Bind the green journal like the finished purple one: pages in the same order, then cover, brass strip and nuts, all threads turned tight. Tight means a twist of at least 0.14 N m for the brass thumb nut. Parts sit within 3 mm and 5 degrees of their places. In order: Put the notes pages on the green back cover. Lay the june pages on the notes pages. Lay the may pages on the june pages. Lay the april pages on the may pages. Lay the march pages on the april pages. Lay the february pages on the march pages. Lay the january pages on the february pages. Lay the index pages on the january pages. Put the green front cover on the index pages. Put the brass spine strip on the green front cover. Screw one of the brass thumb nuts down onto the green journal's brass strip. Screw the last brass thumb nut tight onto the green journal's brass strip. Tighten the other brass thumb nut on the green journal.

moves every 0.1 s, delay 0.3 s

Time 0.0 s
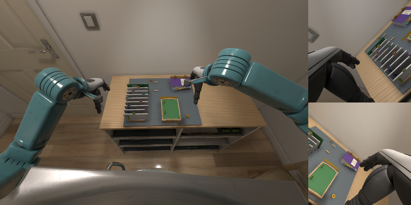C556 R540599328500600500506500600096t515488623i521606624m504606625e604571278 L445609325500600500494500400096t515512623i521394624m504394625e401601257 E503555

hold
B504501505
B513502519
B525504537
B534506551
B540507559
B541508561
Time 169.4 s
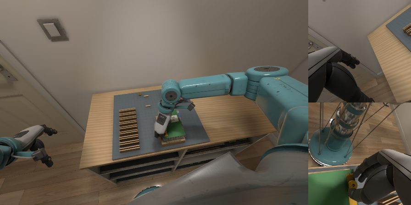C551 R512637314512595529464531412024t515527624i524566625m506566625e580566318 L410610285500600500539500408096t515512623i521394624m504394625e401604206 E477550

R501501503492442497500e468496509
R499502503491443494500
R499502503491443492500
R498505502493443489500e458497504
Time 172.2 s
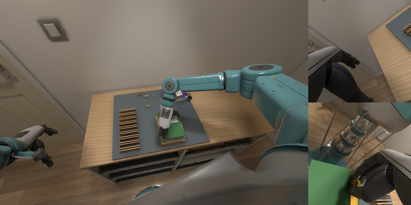C551 R512640315500600501456501410014t515532624i524561625m506562624e579566318 L410611285500600500539500408096t515512623i521394624m504394625e401604206 E477550

R500501500500533501500t501507498
R500501500500528501500t501506498i499497499m500496498e515493492
R500500500500524500500
R500500500500521500500t501508498i499496499m500495498
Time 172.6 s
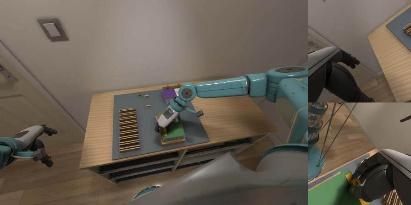C551 R512640315500600501411500454014t515533624i524561625m506562625e594564311 L410610285500600500539500408096t515512623i521394624m504394625e401604206 E477550

R500500500500519500500t500506499i499497499m500496499
R500500500500518500500
R500500500499518500500
R500500500499519500500
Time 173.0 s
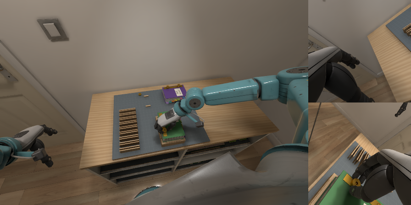C551 R512640315500600501401500487014t515533624i524561625m506562625e599561308 L410611285500600500539500408096t515512623i521394624m504394625e401604206 E477550

R501501500500520500500
R501501500500521501500
R500500500500524500500
R500500500500527500500
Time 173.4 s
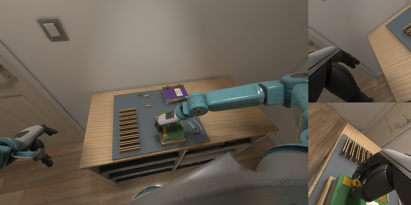C551 R512640315500600500402500518014t515532624i524561625m506562625e602564304 L410611285500600500539500408096t515512623i521394624m504394625e401604206 E477550

R500501500500530500500t501508498i499496499m500495498
R500500500500534500500t501507498i500497499m500496498
R500500500501538500500
R500500500501541501500t501508498i499496499m500495498e481529497
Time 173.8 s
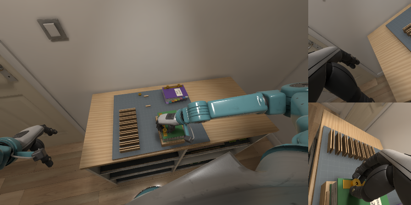C551 R512640315500600500413500549014t515532624i524561625m506562625e603569301 L410611285500600500539500408096t515512623i521394624m504394625e401604206 E477550

R500500501500543501500t503510497i499495499m500494498
R499500501500540500500
R500500500500526500500t508511497
Rt506509497
